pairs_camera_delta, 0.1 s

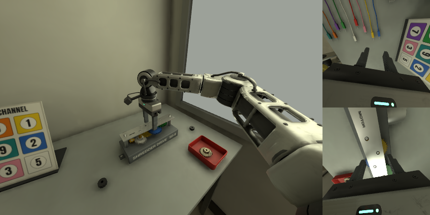R -51 75 503, 0 89 46, -61 -36 70, 62. L -479 178 157, -1 89 46, -24 -45 86, 40. Base. Camera 413, 0 -88 -47

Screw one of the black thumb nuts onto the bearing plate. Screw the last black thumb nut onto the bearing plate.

R: position x=+1 y=-7 z=-4 rotation rx=+0.0 ry=-0.4 rz=-0.2 | L: position x=+6 y=+1 z=+4 | base forward=+0 left=+0 turn_left=+0.0
